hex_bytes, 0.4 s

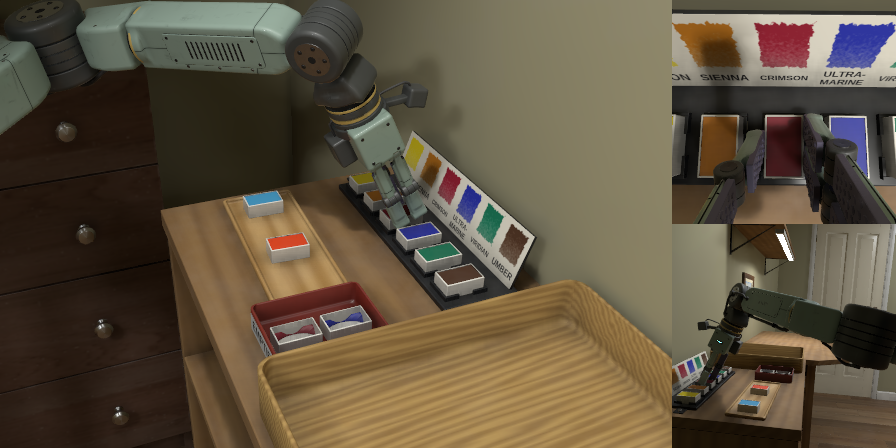R 84 500 867, 38 91 16, 38 0 -93, 29. Camera 1362, 0 52 85, 100 -1 0

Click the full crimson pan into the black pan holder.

7C8801870800800800E04
